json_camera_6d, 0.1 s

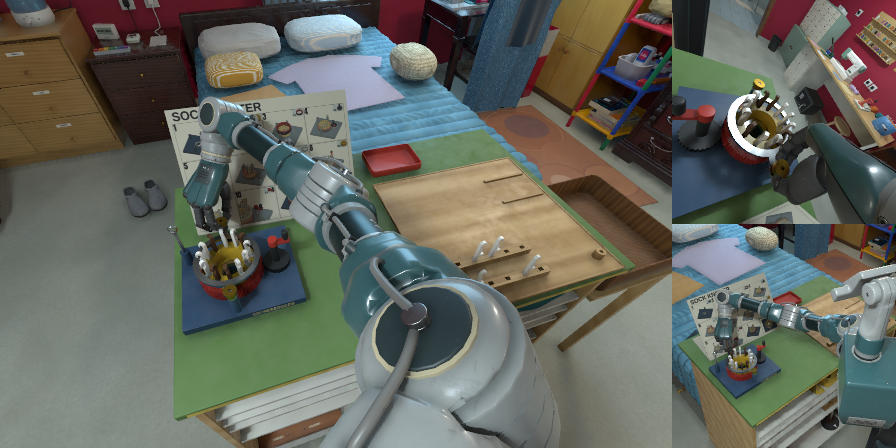R -258 -7 743, -1 67 74, -39 68 -62, 18, tips 15 30 124, 23 63 125, 6 64 125, -10 41 57, -22 41 52. Base. Head -60 48. Camera 648, 0 -67 -74
{"arm": {"position": [-0.258, -0.007, 0.743], "rotation": [0.921, 0.298, -0.252, -0.390, 0.683, -0.618], "gripper": 0.018, "thumb": [0.015, 0.030, 0.124], "index": [0.023, 0.063, 0.125], "middle": [0.006, 0.064, 0.125], "ring": [-0.010, 0.041, 0.057], "little": [-0.022, 0.041, 0.052]}, "base": [0.000, 0.000, 0.000], "head": [-1.047, 0.833]}

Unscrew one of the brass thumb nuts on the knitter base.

{"arm": {"position": [-0.258, -0.007, 0.743], "rotation": [0.920, 0.298, -0.255, -0.392, 0.683, -0.616], "gripper": 0.004, "thumb": [0.015, 0.034, 0.123], "index": [0.023, 0.062, 0.124], "middle": [0.006, 0.062, 0.124], "ring": [-0.010, 0.041, 0.057], "little": [-0.021, 0.041, 0.052]}, "base": [0.000, 0.000, 0.000], "head": [-1.046, 0.833]}
